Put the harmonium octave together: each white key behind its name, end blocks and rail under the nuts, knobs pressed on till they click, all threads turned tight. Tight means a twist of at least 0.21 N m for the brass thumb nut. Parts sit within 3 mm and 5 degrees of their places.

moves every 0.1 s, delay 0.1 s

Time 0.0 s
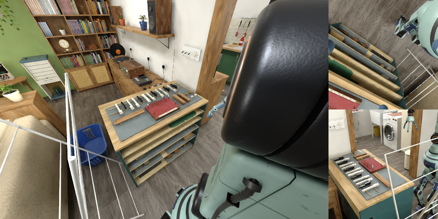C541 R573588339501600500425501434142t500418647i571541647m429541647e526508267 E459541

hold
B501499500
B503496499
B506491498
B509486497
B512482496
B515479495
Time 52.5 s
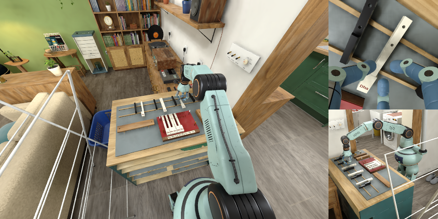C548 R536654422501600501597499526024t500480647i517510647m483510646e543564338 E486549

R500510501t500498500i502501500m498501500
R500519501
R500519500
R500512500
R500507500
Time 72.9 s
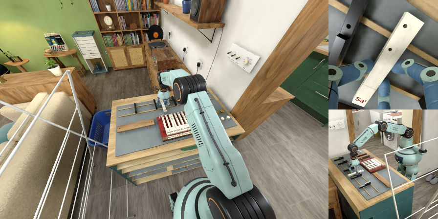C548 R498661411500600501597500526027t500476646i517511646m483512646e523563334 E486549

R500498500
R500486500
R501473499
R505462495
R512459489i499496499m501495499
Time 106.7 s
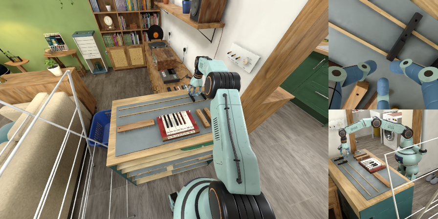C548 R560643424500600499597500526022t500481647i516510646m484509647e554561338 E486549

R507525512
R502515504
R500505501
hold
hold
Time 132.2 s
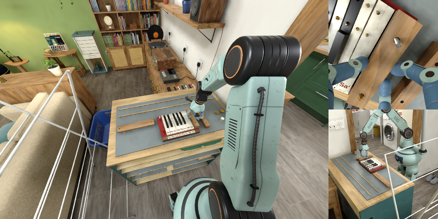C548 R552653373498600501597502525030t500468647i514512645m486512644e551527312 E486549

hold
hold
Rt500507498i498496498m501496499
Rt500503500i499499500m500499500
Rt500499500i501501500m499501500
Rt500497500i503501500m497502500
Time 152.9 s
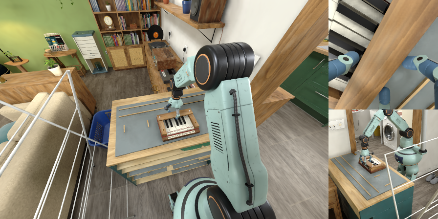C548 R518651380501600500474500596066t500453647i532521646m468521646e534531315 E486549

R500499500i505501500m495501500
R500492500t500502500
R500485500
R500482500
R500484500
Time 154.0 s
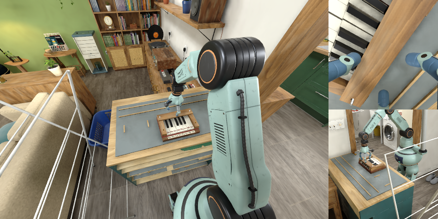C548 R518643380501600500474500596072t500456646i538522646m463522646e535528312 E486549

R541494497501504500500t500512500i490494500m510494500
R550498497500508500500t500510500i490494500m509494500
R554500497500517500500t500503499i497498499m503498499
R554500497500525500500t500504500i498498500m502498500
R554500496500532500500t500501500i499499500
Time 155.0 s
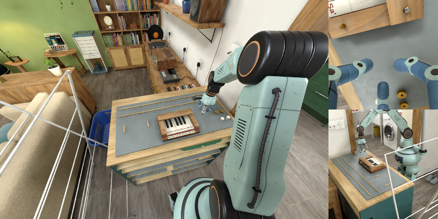C548 R571641376500600501554499584036t500475646i522513646m477513646e558524308 E486549

R553500497500536499500t500499501i500500501m500500501
R553502497500533499500
R550510497500526499500
R543519497500519499500
R527527498500510499500
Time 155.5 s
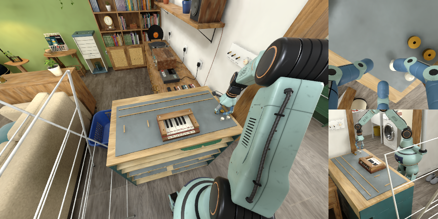C548 R600642375500600501594500534034t500475647i522513646m478512647e571528310 E486549

R512528499
R503518500
hold
hold
hold
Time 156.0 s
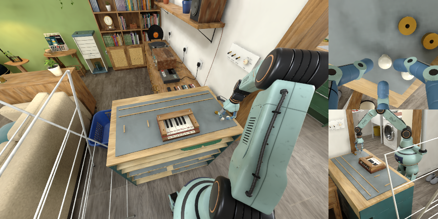C548 R608653374501600501597499526034t500475647i522513647m478513647e577534314 E486549

R501510501
R502519501
R501518501
R500513501
R500506500
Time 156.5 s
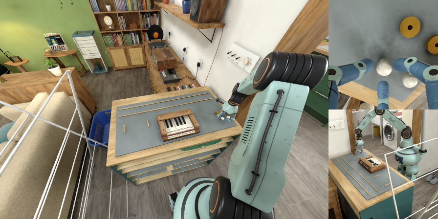C548 R608659374501600501597499526034t500475647i522513647m478513647e578537316 E486549

hold
hold
Rt500506500i496498500m504498500
hold
Rt500506500i496498500m505498500
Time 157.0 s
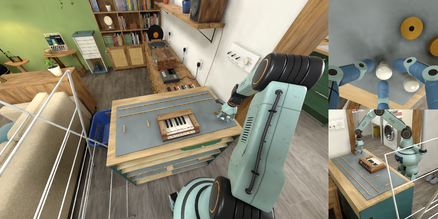C548 R608660374501600501597499526033t500476647i521512647m479512647e578538317 E486549

Rt500506500i496497500m505497500
Rt500506500i496497500m504497500
Rt500506500i496497500m504497500
Rt500503498i497498498m503498498
Rt500507496i492495495m508495495
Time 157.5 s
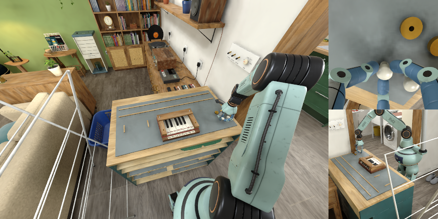C548 R608660374501600501597499526020t500484648i517510647m484509647e578538317 E486549

R500501500t500511494i487492492m513492492
Rt500512494i486492492m514492492
Rm513493493
Ri487492493
hold
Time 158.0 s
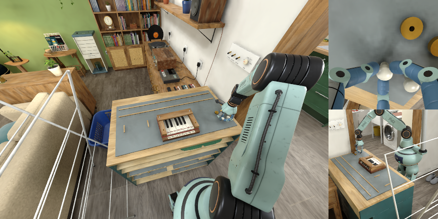C548 R608660374501600501597499526018t500485646i516509646m485509646e578538317 E486549

hold
R500485500t500519489i477486485m524487485
R499469500t500530480i465479470m535480470
R494457498t500534475i460477463m539477463
R486455496i460477462
R471467491m539478463
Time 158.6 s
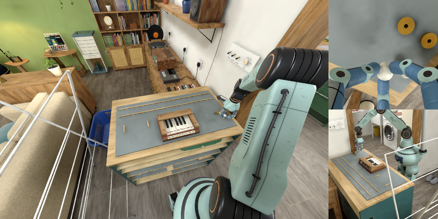C548 R607649374501600501597499526016t500487646i515509646m486508645e575532312 E486549

R457482487
R450493485t500532476
R448498485
R447500485
R449500485
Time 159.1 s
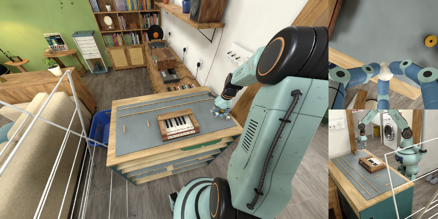C548 R584639367501600501597498526015t500487645i515510646m486508645e562521303 E486549

R448500484
R450501484
R459505488
R470508492
R485506496
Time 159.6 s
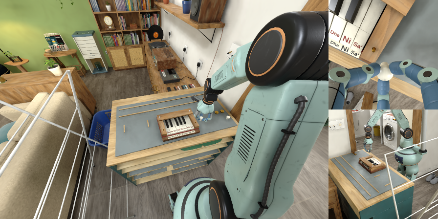C548 R557640359501600501597498526015t500487645i515510646m486508645e551516297 E486549

hold
hold
hold
R499501503
R498503505t500532477i461475462m540479462
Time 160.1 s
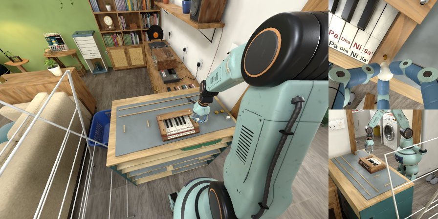C548 R553641358501600501597499526015t500487645i515510646m486508645e550516297 E486549

R498505504
R499506501
R500506500
R500506500
R500506500
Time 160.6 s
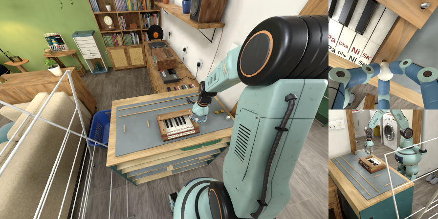C548 R553644359501600501597499526015t500487645i515509646m487509645e550518299 E486549

R500505500
R500503500
hold
hold
R500504500
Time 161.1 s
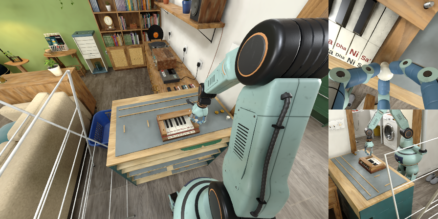C548 R553646359501600501597499526015t500487645i515509646m487509645e550518301 E486549

R500508500
R500509500
R500513500
R501516500t500532476i460477463m538477464
R501518500
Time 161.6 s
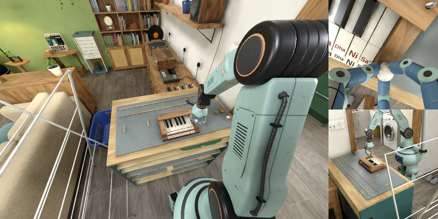C548 R553647360501600502597499526015t500487645i515509645m487509645e550519302 E486549

R501519500
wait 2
R500513500
R500508500
R500503500
R500499500
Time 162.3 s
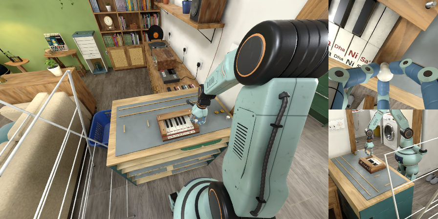C548 R553647360501600502597499526015t500487645i515509645m487508644e550519302 E486549

R500498500
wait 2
Rt500518490i477487485m523487485
Rt500500499i499500500m501500500
Rt500498500i502501500m499501500
Rt500496500i503502500m497502500
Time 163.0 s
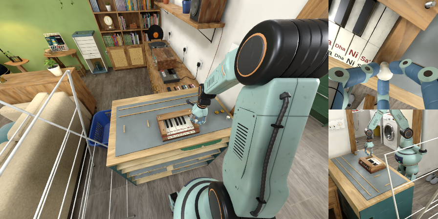C548 R553647359501600501597499526017t500485645i516509646m486508646e550519301 E486549

Rt500492500i505503500m494503500
Rt500491501i506504500m493504500
Ri504502501m495503501
hold
R504495501
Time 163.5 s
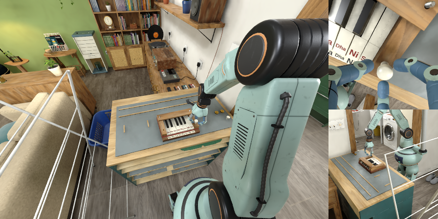C548 R553647359501600501597499526035t500475646i522513646m478513646e550519301 E486549

R510484503
R521482506
R536489509
R546497512
R550500514
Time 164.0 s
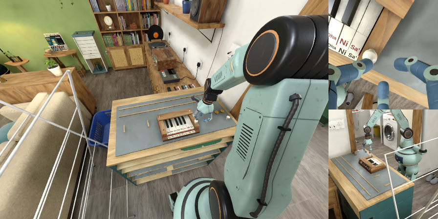C548 R562641362500600501597499526036t500475646i523513647m478513647e553517299 E486549

R550500514
R549500513
R548501513
R549501513
R549500513
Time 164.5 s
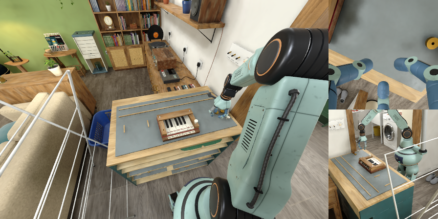C548 R589641369500600501597500526036t500475646i523513647m478513647e565523305 E486549

R550500513
R547507513
R542517511
R531525508
R516528504
